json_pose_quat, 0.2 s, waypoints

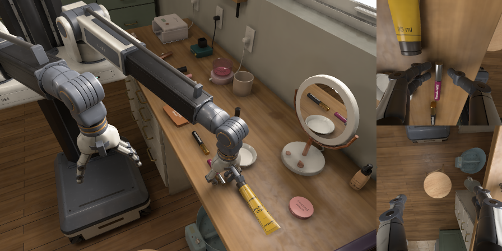R 616 106 958, 0 0 -100, 0 100 0, 126, tips 0 -75 146, 12 74 147, -12 74 147. L 665 428 782, -11 2 -99, 0 -100 -2, 31, tips 0 25 145, 12 -23 147, -12 -23 147. Camera 1086 130 1510, -66 29 -69, 41 91 -2
{"right": {"position": [0.616, 0.106, 0.958], "rotation": [0.001, 0.000, -1.000, 0.001], "gripper": 0.126, "thumb": [0.000, -0.075, 0.146], "index": [0.012, 0.074, 0.147], "middle": [-0.012, 0.074, 0.147]}, "left": {"position": [0.665, 0.428, 0.782], "rotation": [0.011, -0.999, 0.000, 0.053], "gripper": 0.031, "thumb": [0.000, 0.025, 0.145], "index": [0.012, -0.023, 0.147], "middle": [-0.012, -0.023, 0.147]}}

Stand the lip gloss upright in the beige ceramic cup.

{"right": {"position": [0.615, 0.106, 0.958], "rotation": [0.000, 0.000, -1.000, 0.000]}, "left": {"position": [0.665, 0.428, 0.778], "rotation": [0.009, -0.999, 0.004, 0.050], "thumb": [0.000, 0.025, 0.146], "index": [0.012, -0.024, 0.147], "middle": [-0.012, -0.024, 0.147]}}
